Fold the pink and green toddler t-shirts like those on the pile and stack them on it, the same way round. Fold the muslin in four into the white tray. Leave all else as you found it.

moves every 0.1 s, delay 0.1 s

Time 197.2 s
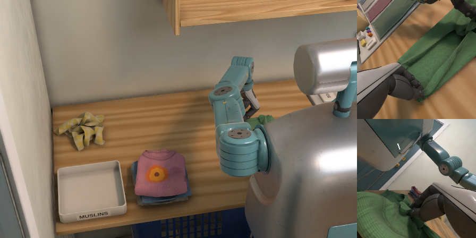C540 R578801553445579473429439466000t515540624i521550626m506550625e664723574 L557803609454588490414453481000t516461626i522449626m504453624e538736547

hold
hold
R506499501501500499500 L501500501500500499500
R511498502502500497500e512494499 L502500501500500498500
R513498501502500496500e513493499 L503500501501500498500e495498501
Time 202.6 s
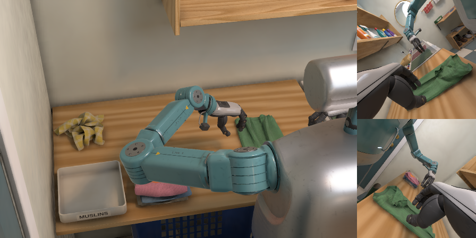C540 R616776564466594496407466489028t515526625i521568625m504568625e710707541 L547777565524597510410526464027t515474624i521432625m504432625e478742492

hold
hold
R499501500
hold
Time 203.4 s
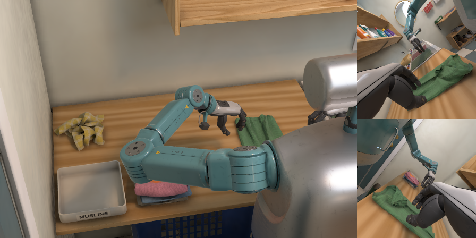C540 R616776565466594496407466489028t515526625i521568625m504568625e710707541 L547777565524597510410526464027t515474624i521432625m504432625e478742493

R484494515506504505500
R475489524509506507500
R466484533512508509500
R460479540514511511500
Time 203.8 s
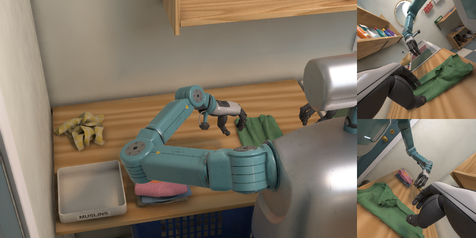C540 R608773573459591507409460491028t515526625i521568625m504568625e707709544 L547777565523597510410526464027t515474624i521432625m504432625e478742493

R457474544515515512500
R457471548515519513500
R459470551513523512500e474521516
R466472552510526511500e472527515
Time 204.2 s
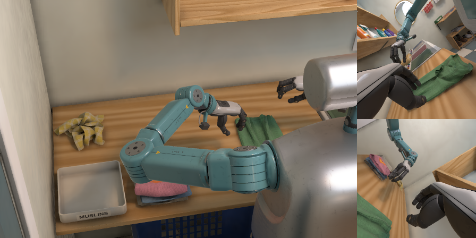C540 R589761593449578536416445502028t515526625i521568625m504568625e698714550 L547777565523597510410526464027t515474624i521432625m504432625e478742493

R476479549506528508500e472532512
R486487545500529505500e471537509
R495499538494530501500e471539505
R504514529487528498500e472540501
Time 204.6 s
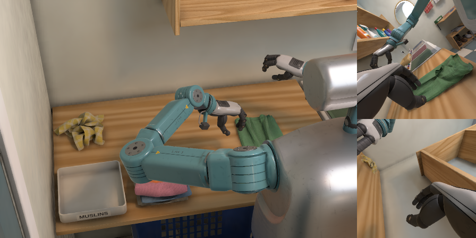C540 R580753614462573557428438532027t515526625i521568625m504568625e686726556 L547777565523597510410526464027t515474624i521432625m504432625e478742493

R510526518482525495500e472539498
R513535506478520493500e474536495
R513539495475515492500e476533493
R512540486474511492500e478529492
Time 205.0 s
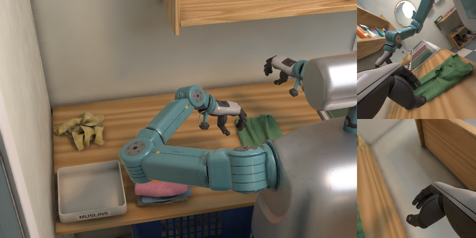C540 R585765620486589543441458569027t515526625i521568625m504568625e675742555 L547777565523597510410526464027t515474624i521432625m504432625e478741493

R510537480475507493500e481525492
R507531479478503494500e484521492
R505524480482501496500e487516493
R504517484487500497500e492511494
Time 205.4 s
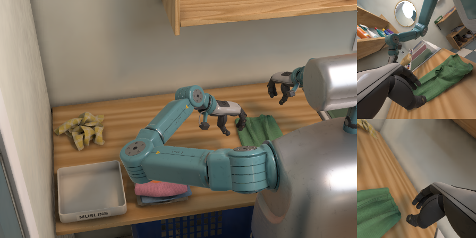C540 R589781610498599510444491583027t515526625i521568625m504568625e667753552 L547777565524597510410526464027t515474624i521432625m504432625e478742493

R502509490492500498500e495505497
hold
hold
hold
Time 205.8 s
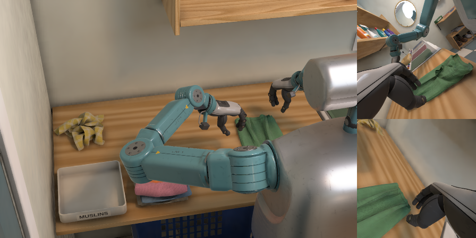C540 R590784606500600500444500583027t515526625i521568625m504568625e664756550 L547777565523597510410526464027t515474624i521432625m504432625e478742493

hold
hold
R500499501
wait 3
L501500500
L506499498500501498500
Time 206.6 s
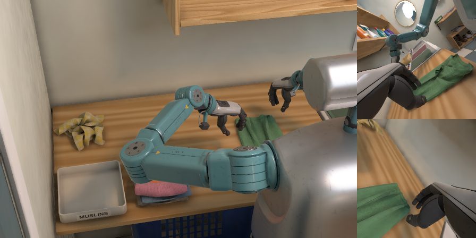C540 R590784606500600500444500583027t515526625i521568625m504568625e664755550 L547777565524597510410526464027t515474624i521432625m504432625e478742493

L516498496501502494500
L527496493501503489500e503505501
L536494489501504485500e504506502
L544490486501504481500e505510502
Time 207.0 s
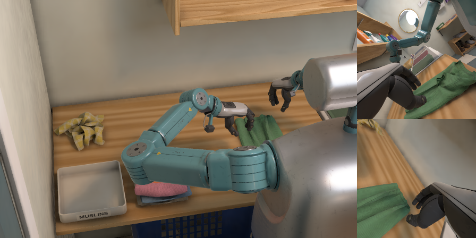C540 R590784606500600500444500583027t515526625i521568625m504568625e664755550 L556775563535593510413536467027t515474624i521432625m504432625e479743493

L550487483500503477500e507514502
L553483481499501474500e509515502
L553480480496499473500e510517501
L551479480493495472500e512520501
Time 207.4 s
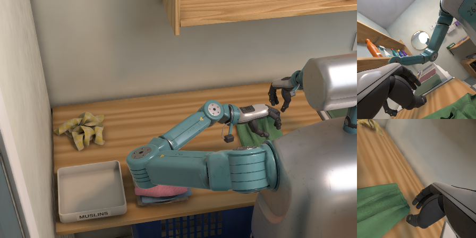C540 R590784607500600500444500583027t515526625i521568625m504568625e664755550 L578768556564576508429564470027t515474624i521432625m504432625e482748494

L546481482489492473500e513522499
L539485486485488476500e514522498
L531490493483485481500e515521498
L521496503484482489500
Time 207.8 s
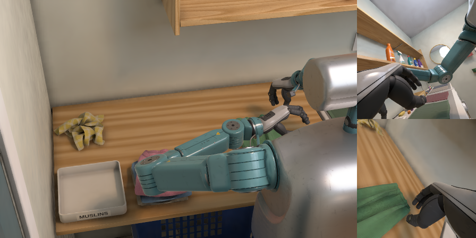C540 R590784606500600500444500583027t515526625i521568625m504568625e664755550 L598760549587549509462577449027t515474624i521432625m504432625e487756494

L510502516487479498500e513515500
L498506527491476506500e512511502
L488511532494477513500e510508504
L480514531494479519500e508505505
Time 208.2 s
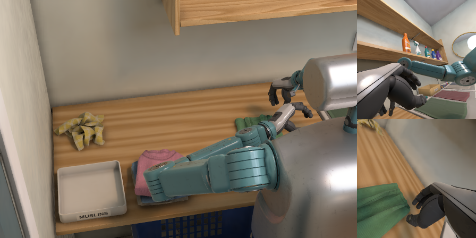C540 R590784606500600500444500583027t515526625i521568625m504568625e664755550 L600761558581552527481567428027t515474624i521432625m504432625e492762495

L477518524493483523500e508503506
L477521513491489526500e508503506
L479523502490494526500e507503506
L480522493489499526500e507502506
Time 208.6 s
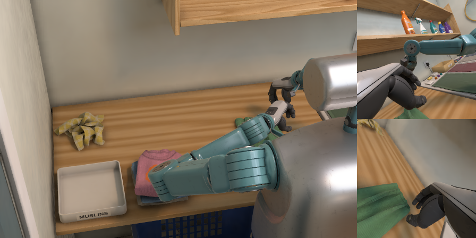C540 R590784606500600500444500583027t515526625i521568625m504568625e664755550 L590770566552578534477551417027t515474624i521432625m504432625e496764497

L481520487488503525500e507501506
L482518483488506523500e506501505
L484515480489509521500e506501505
L486511480490510518500e505501505
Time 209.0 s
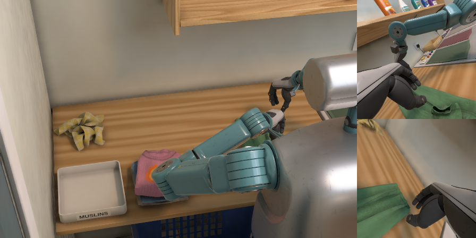C540 R590784606500600500444500583027t515526625i521568625m504568625e664755550 L581779559523596517459525412027t515474624i521432625m504432625e498765499

L488508481491510515500e505501505
L490505484493509512500e504500504
L493504487494507509500e503500503
L495502491496505506500e503500502
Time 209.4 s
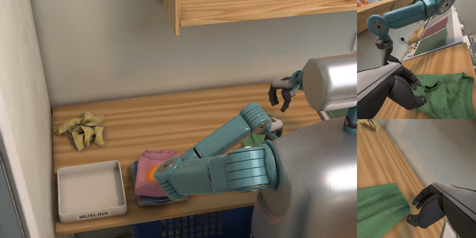C540 R590784606500600500444500583027t515526625i521568625m504568625e664755550 L576782551504600503444505417027t515474624i521432625m504432625e500766501

L497501496
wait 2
L500500500
hold
R499502501t500497500i500503500m500503500 L501501500
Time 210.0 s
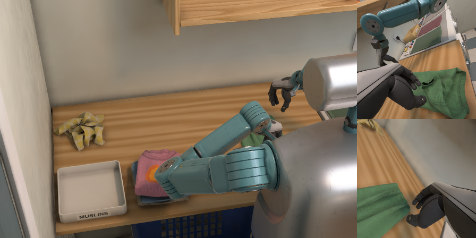C540 R590784606500600500444500583027t515526625i521568625m504568625e664755550 L574783549500600500441501419027t515474624i521432625m504432625e501766501

R497505504 L503504499500499501500
R496510508m500503500 L505508497
R495515511 L507511496499498500500
R494518512 L508513497500497500500
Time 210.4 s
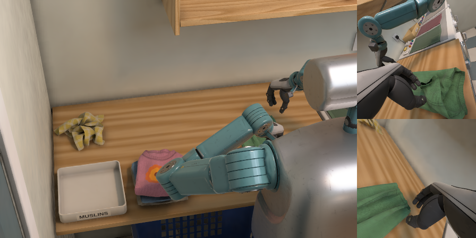C540 R589787609500600500444500583033t515523625i521571625m504571625e662755550 L576785548500600500442500418027t515474624i521432625m504432625e502767501

R494520511500501501500 L508514497500497500500
R495521510 L508515498500497500500
R495522508500501500500 L508515499500497500500
R496522507 L507515500500497500500
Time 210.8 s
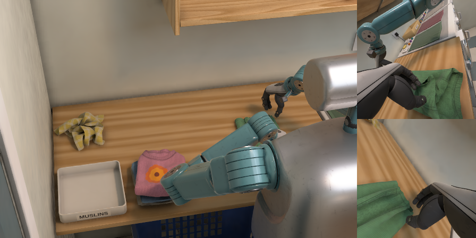C540 R587796613500600500445500584034t515523625i521571625m504572625e658757550 L579791547500600500446499416027t515474624i521432625m504432625e505770499

R497522505500501500500 L506515501500497500500
R499522503500502500500 L505514501
R500518501 L504511501500498500500
R500512500 L504508503
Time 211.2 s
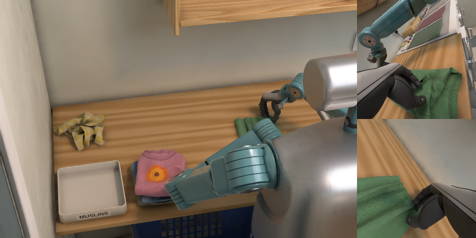C540 R586805615500600499447501585034t515523625i521571625m504572625e654758548 L582797548499600500449499414027t515474624i521432625m504432625e507773497

R500505500 L507505509501500499500
L509504515502500499500
L510503518503500499500
L510502517503500499500
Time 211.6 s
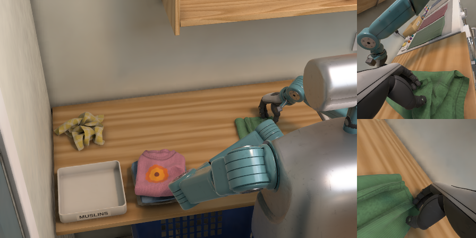C540 R585806615500600500447500585034t515522625i521571625m504571625e654759548 L585800552500600501450501413027t515474624i521432625m504432625e510774498

Ri500501501 L510502517503500498500
L509502517503500498500
L509502517505500497500
Rm501500500 L509502517506500496500
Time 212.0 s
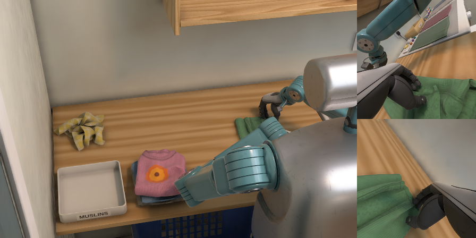C540 R585806615500600500447500585034t515522625i521571626m504571625e654759548 L589800560503600506450506414027t515474624i521432625m504432625e514774501

Ri501501500 L509503516507500496500
R500502500500500500500 L507500513506500496500
L502493507503499498500
Ri500502500m500500501 L496485501501497499500
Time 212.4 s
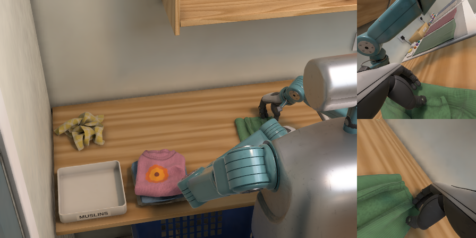C540 R585806615500600500447500585034t515522625i522571626m505571625e654759548 L592801566508599514451516415027t515474624i521432625m504432625e516775501

Rt500500499 L488478498500496500500
L478477497498495501500
Rm499501500 L466480497497494502500
L456484497496494502500e470487495
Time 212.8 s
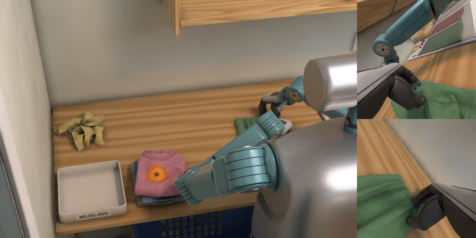C540 R585806615500600500447500585035t515522624i521572626m505571626e654759548 L586792565507599514456515411027t515474624i521432625m504432625e514773502

R501502499 L453487498496494501500
Ri499500500 L457491501497494501500
R501502500t500499501 L469495506497494502500
Rt501503500i500497499m500498499 L480498512496494502500
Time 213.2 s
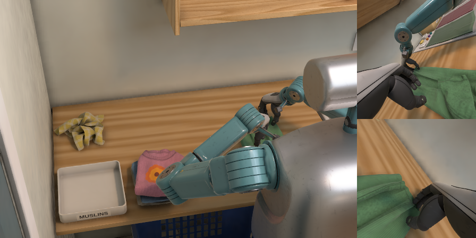C540 R585807615500600500447500585035t515522624i521572626m504571625e654759548 L567787565504599510464510407027t515474624i521432625m504432625e502768498

Rt501507499i500494499m500497499 L487500521496495502500
Rt501508499i500494499m500497499 L489501529497495501500
Rt500505500 L489503536497495501500
Rt500501500i500499500 L489504543497495501500
